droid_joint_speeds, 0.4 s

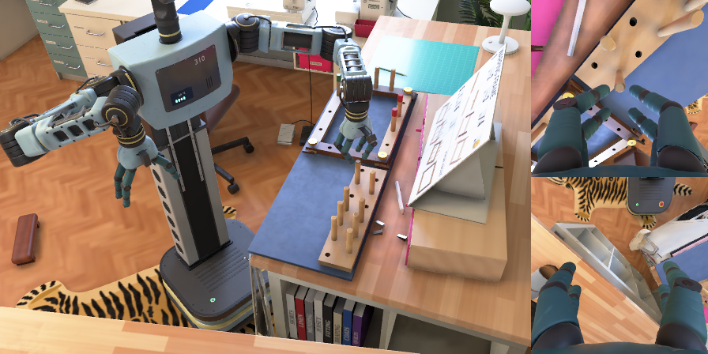R joints 115 69 -87 111 109 -111 -44, 401 -301 1218, 0 0 -100, 0 100 0, 112, tips 19 -66 131, 19 66 131, -19 66 131, -19 -66 131. L joints 77 49 -72 90 -99 98 -67, 522 259 1047, 0 0 -100, -27 -96 0, 24, tips 18 20 131, 19 -20 131, -19 -21 131, -19 21 131. Torso joints 768. Base. Camera 1310 -572 2049, -61 40 -69, 62 78 -9

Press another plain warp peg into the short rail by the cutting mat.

[0.00, 0.00, 0.00, 0.00, 0.00, 0.00, 0.00, 0.00, 0.000, 0.000, 0.000, 0.000, 0.000, 0.000, 0.000, 0.000, 0.000, 0.000, 0.000, 0.000, -0.05, 0.00, -0.02, -0.01, -0.03, -0.07, -0.01, 0.87, 0.000, -0.014, 0.000, 0.000, 0.013, 0.000, 0.000, 0.014, 0.001, 0.000, -0.020, -0.001, 0.000, 0.000, 0.000, 0.000]
